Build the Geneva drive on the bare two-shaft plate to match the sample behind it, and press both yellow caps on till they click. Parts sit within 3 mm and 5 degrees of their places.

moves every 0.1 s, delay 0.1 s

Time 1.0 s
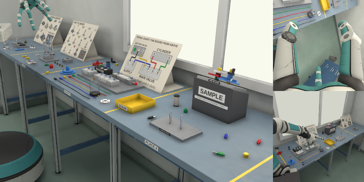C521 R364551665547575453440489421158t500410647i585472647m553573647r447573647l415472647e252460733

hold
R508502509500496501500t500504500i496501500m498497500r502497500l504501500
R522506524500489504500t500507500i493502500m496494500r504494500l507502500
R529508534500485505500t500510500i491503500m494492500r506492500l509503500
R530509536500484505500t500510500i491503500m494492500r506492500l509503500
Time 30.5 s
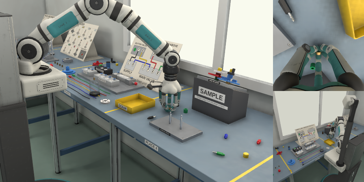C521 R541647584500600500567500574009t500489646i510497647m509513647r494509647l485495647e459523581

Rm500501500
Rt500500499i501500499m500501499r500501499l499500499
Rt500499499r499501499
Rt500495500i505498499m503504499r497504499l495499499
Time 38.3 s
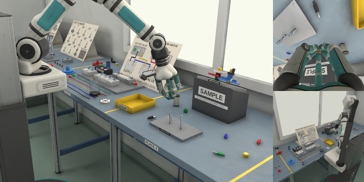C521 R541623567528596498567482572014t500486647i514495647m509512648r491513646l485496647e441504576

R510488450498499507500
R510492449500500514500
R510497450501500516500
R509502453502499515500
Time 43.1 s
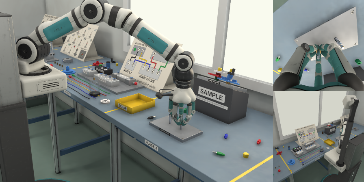C521 R548638531500600499567501574014t500486647i514496646m509513648r490513646l485496647e460530557

R499504500
R499504501
R499504501
R498504500
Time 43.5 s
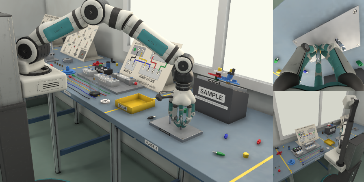C521 R548640532500600499567501574014t500486647i514496646m509512648r490513646l485496647e460531557

R498505500
R499505500
R499504500
R498503500m489486490r508489493l516504491
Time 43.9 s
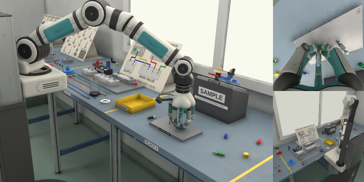C521 R548642531500600499567501574014t500486647i514496646m509512648r490513646l485496647e461532557

hold
hold
hold
R499499500t500506497i493502497m494492495r505493496l509503496
R499498500t500501500i499500500m499499500r501499500l501500500
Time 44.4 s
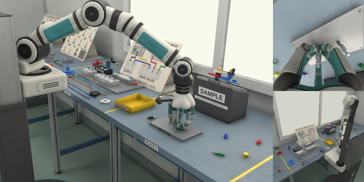C521 R548643531500600499567500574015t500486647i514496646m509513648r490513646l485495647e461532557

Rt500499500i501500500m500501500r500501500l499500500
Rr500501500
Rt500499499i501500499m501500499r500500499l500500499
Rm501501499r499501499l499500499
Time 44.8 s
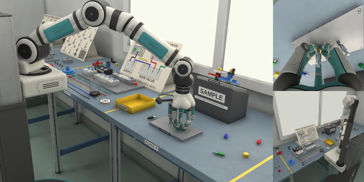C521 R548643531500600499567501574018t500484648i515496647m510514648r489515647l483495648e461532557

Rt500495499i504498499m503503499r497503499l496499499
Rt500493500i507497500m505506499r495507500l493497499
Rm503504499r496505500l495498499
Ri504499501r498503501l498499500
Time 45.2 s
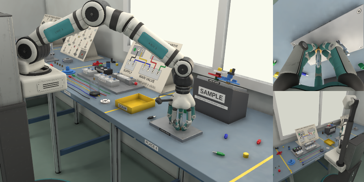C521 R548643531500600499567501574025t500480647i518494646m512517647r487518646l480494647e461532557

R499496501t500498500i502499501l499499500
R499485501i502499500m501501500
R499472500r501499500
R498460500
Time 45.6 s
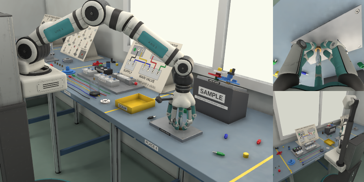C521 R548640532500600499567501574033t500476647i522493647m514519646r485521647l477493647e460531557

R499455503500501499500
R503464518499503494500
R506478534498505488500
R508489544498506485500
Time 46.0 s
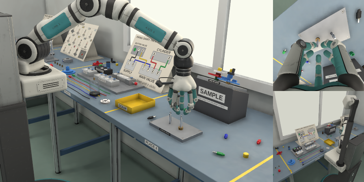C521 R549624535505600498569498573033t500476647i524492646m515520646r486520647l477492647e455522560

R509495546499506484500
R509500545502506484500
R509503544504506485500
R509506544505505489500
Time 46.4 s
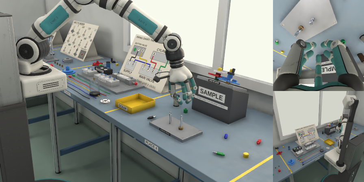C521 R554622554527596496573482566033t500476647i524492646m515520646r486520647l477492647e448512570

R510510545505505493500
R510513542505505497500
R508515537504505499500
R506514527503504499500
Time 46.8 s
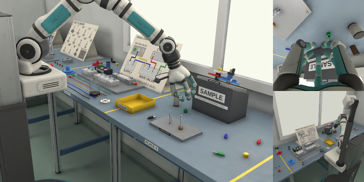C521 R559626574538593500576470558033t500476647i524492646m515520646r486520647l477492647e450512577

R504512518502502500500
R502506509501501500500
hold
hold
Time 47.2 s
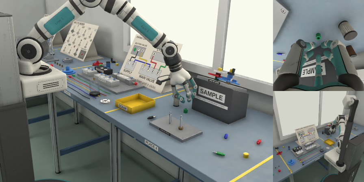C521 R561631582538593500578468554033t500476647i524492646m515520646r486520647l477492647e453516580

hold
hold
R499504500500500508500
R498509500500500515500
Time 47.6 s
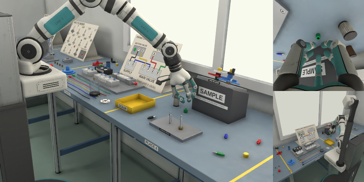C521 R561631582538593501578468554033t500476647i524492646m515520646r486520647l477492647e453516580

R499512500500500518500
R500512500500500518500
R500514500500500517500
R500517500500500514500
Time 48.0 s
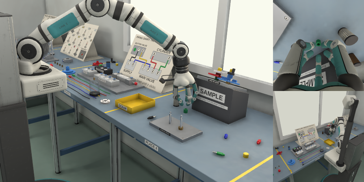C521 R560637583514599500583488554033t500476647i524492646m515520646r486520647l477492647e461527580

R499519500500500508500
R499518500
R499510500
hold
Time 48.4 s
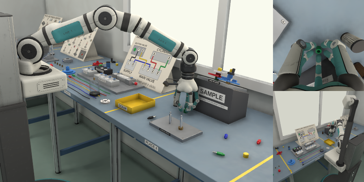C521 R560645583500600500584500554033t500476647i524492646m515520646r486520647l477492647e467539580

hold
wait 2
Rt500504500i497501500m498498500r502497500l503501500
Rt500506500i496502500m497497500r503496500l505502500
Rm497497500r503496500
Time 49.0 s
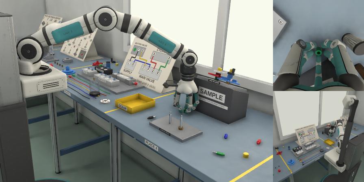C521 R560646583500600500584500554032t500477647i523492646m514519646r486519647l477492647e468540580

Rt500506500i496502500m497496500r503496500l505502500
Rt500505500i496501500m497496500r503496500l505502500
Rt500506500i495501500m497496500r503495500l505502500
Rt500506500i495501500m497496500r502497500l505502500
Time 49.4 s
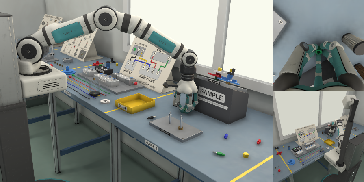C521 R560646583500600500584500554019t500484647i519494647m511515647r489515647l483495647e468540580

Rt500501499i495501500m500499500r500499499l501500499
Ri497501500m500500499
Rt500507496i495502497m496494496r505492496l507502496
Rt500511495i491503494m493490494r508488493l513504494
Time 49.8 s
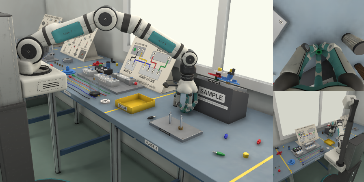C521 R560646583500600500584500554018t500485647i515495647m510515647r490515647l484495647e468540580

Rr508489494l512504494
Rt500509496
Rr507489494l510504495
Ri491503495m493490494
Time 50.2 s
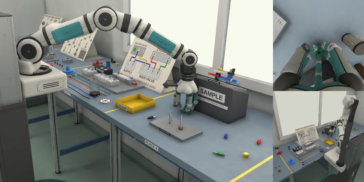C521 R560646583500600500584500554015t500487647i514495646m510514647r491514647l486495647e468540580

hold
Rt500510495r507488493l511504494
R498491500500501499500m493489494
R497477499500501496500i490504494r508487492l512505493
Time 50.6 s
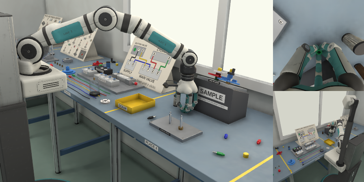C521 R560646583500600500584500554015t500487647i514495646m510514647r491514648l486496647e468540580

R494465493500502491500m492489493
R488459483500504487500
R482460474500506486500i489504494m492488493r508486492
R477467466499506487500t500511494m492488492
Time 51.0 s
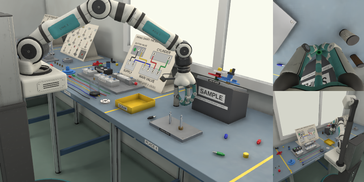C521 R558633579512599500586489551015t500487647i514495646m510514647r491514647l486496647e459524579

R474477460499506493500i489505493r508486491l513505492
R473484456500506502500m491488492
R474491455500506508500i488505493r509485491l514506492
R475497456501505513500t500512494m491487492
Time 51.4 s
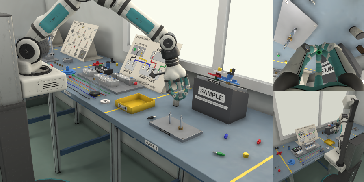C521 R548622562522597498588481543015t500487647i514495646m509514647r491514647l486496647e446509572

R478505461502504514500
R484513472502504511500
R490517484501503507500
R495516493
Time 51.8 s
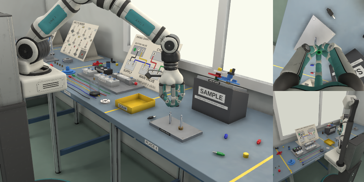C521 R539624546505600499593495536015t500487647i514496646m509514647r491514648l486496647e448512565

R498511499
R499504501
hold
hold
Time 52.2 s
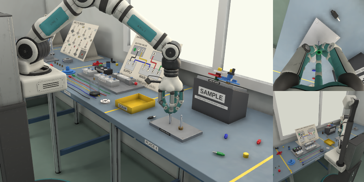C521 R538630544502600500594498535015t500487647i514496646m509514647r491514648l486496647e450515564

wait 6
R499500500
R500502500499500500500
R499502500498500500500
R497500501
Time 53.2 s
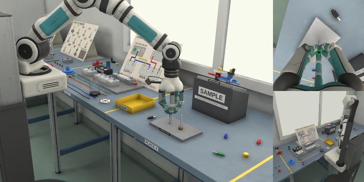C521 R538630544502600498594498535015t500487647i514496646m509514647r491514648l486496647e451516564

R496499501
R496499500t500511494r509484490l513507492
R498499499
R500499499
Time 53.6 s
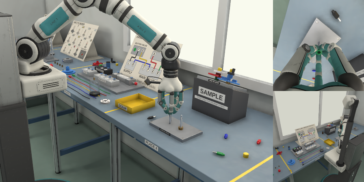C521 R537631544503600498594498535015t500487647i514496646m509514647r491514648l486496647e451515564

hold
R499499501
R498500501
R498503500
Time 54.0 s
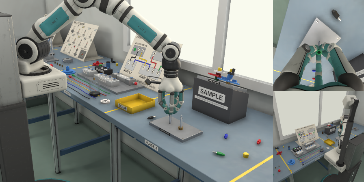C521 R538631544502600498594499535015t500487647i514496646m509514647r491514648l486496647e451515564

R499505500i489505493
R499506500
R499508500
R499510500
